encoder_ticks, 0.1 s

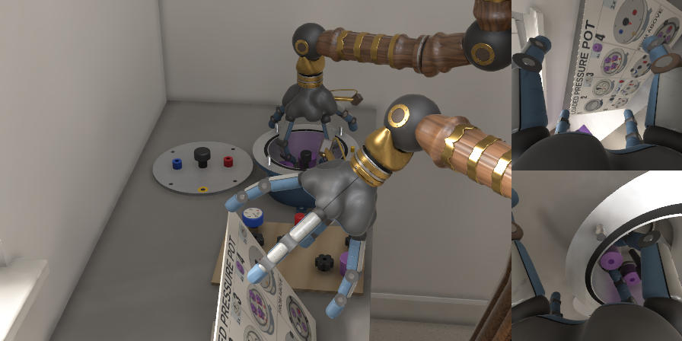R joints 15 -10 31 93 5 -84 -70, 318 -544 50, 0 0 -100, 91 41 0, 174, tips 0 -142 158, 52 0 179, 0 52 179, -140 0 160. L joints 77 48 -131 126 -2 -70 119, 556 149 291, 64 -9 -76, -54 -76 -36, 195, tips 0 110 179, 110 0 179, 0 -110 179, -110 0 179. Torso joints 630. Base. Camera 812 1158 1078, -18 -83 -52, -98 22 -2
2217,1935,2396,3103,2106,1092,1255,174,0,-142,158,52,0,179,0,52,179,-140,0,160,2929,2591,555,3482,2029,1256,3407,195,0,110,179,110,0,179,0,-110,179,-110,0,179,630,0,0,2048

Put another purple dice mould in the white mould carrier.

2187,1926,2418,3134,2114,1068,1265,174,0,-142,158,52,0,179,-1,52,179,-140,0,160,2929,2591,555,3483,2029,1256,3407,195,0,110,179,110,0,179,0,-110,179,-110,0,179,630,0,0,2048
